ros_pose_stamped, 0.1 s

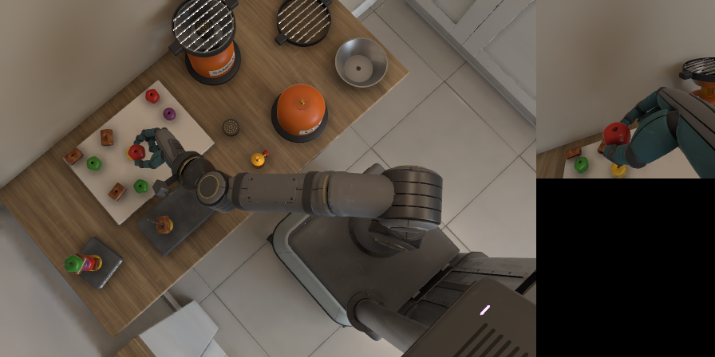R 497 299 189, 49 65 -58, 80 -59 1, 16, tips 13 18 104, 13 56 105, 6 38 53. Base. Camera 182 243 1084, 12 -11 -99, -66 -75 0
pose: {position: {x: 0.4971, y: 0.2995, z: 0.1889}, orientation: {x: -0.792, y: -0.401, z: -0.412, w: 0.205}}
gripper: {position: 0.0163}
thumb: {thumb_x: 0.0130, thumb_y: 0.0179, thumb_z: 0.1043}
index: {index_x: 0.0133, index_y: 0.0558, index_z: 0.1052}
middle: {middle_x: 0.0057, middle_y: 0.0377, middle_z: 0.0529}
base: {forward: 0.0000, left: 0.0000, turn_left: 0.000}

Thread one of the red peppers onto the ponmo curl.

pose: {position: {x: 0.4233, y: 0.3154, z: 0.2044}, orientation: {x: -0.780, y: -0.425, z: -0.405, w: 0.218}}
gripper: {position: 0.0012}
thumb: {thumb_x: 0.0139, thumb_y: 0.0287, thumb_z: 0.1023}
index: {index_x: 0.0145, index_y: 0.0462, index_z: 0.1028}
middle: {middle_x: 0.0057, middle_y: 0.0377, middle_z: 0.0528}
base: {forward: -0.0001, left: 0.0001, turn_left: 0.000}
